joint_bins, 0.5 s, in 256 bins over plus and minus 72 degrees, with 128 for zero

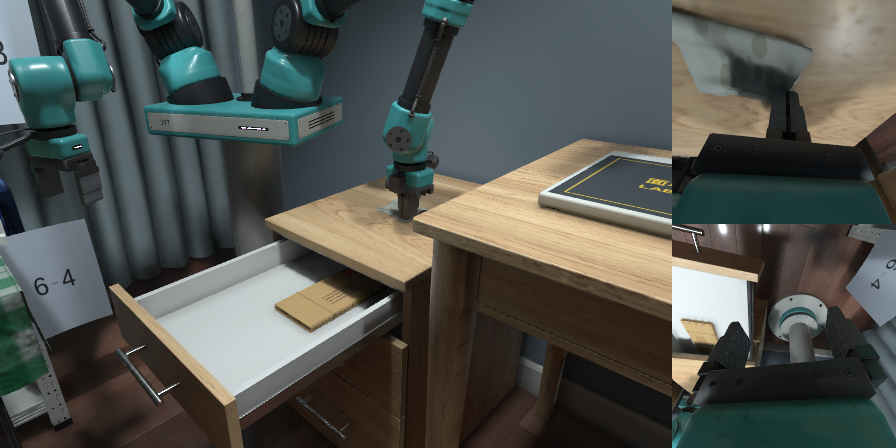R joints -24 60 107 -42 28 64, 585 20 751, 0 0 -100, 0 -100 0, 94. L joints 60 46 131 33 -18 60, 164 525 623, 1 0 -100, 44 90 0, 2. Camera 1087 784 1011, -83 -39 -40, -42 91 -3

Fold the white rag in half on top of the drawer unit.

128 128 128 128 128 128 255 128 127 128 129 128 127 14
